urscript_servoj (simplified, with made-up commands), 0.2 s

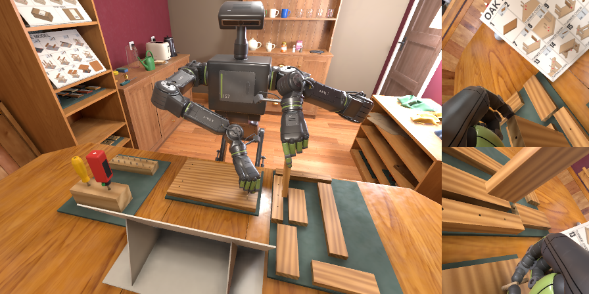R joints 92 4 -114 95 40 -49 70, 480 124 816, 20 -3 -98, 69 71 12, 0, tips 18 37 106, 19 53 108, 7 44 64, -10 43 58, -22 41 52. L joints 80 52 -61 119 56 -102 51, 479 242 999, -1 21 -98, -100 0 1, 37, tips 15 -12 124, 15 -83 126, 6 -44 66, -10 -42 59, -22 -41 54. Torso joints 358. Base. Camera 1055 164 1397, -81 -20 -56, -24 97 0
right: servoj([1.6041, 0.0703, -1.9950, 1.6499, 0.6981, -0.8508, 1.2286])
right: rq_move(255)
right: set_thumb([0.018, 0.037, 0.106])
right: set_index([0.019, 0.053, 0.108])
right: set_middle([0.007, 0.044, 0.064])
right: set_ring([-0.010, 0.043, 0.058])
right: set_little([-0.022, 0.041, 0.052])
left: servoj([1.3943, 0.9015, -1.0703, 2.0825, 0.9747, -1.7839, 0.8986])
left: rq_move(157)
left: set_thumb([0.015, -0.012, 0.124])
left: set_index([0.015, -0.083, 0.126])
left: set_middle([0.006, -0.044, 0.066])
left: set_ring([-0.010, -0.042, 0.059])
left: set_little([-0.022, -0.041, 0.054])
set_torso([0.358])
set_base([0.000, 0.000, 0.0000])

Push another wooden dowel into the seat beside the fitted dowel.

right: servoj([1.5945, 0.0695, -1.9978, 1.6485, 0.6870, -0.8517, 1.2334])
right: set_thumb([0.019, 0.043, 0.104])
right: set_index([0.020, 0.047, 0.104])
right: set_middle([0.007, 0.044, 0.063])
right: set_ring([-0.011, 0.043, 0.057])
right: set_little([-0.022, 0.041, 0.051])
left: rq_move(197)
left: set_thumb([0.015, -0.017, 0.124])
left: set_index([0.015, -0.078, 0.126])
left: set_little([-0.021, -0.041, 0.054])
set_base([0.000, 0.000, 0.0002])
